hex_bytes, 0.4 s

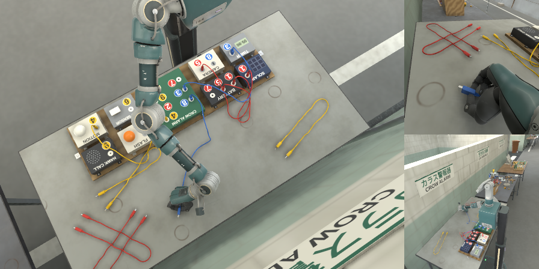R -93 1183 -31, -6 87 -50, -99 0 12, 0, tips 18 34 106, 19 55 108, 6 44 66, -10 40 58, -21 39 53. Base. Camera 1187, 0 97 24, 100 0 0

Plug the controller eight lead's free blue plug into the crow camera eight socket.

88379D5FBA357BC3EFFFF8007DA8147F982081480180D7E57FD8097EE7F48137EA800800800
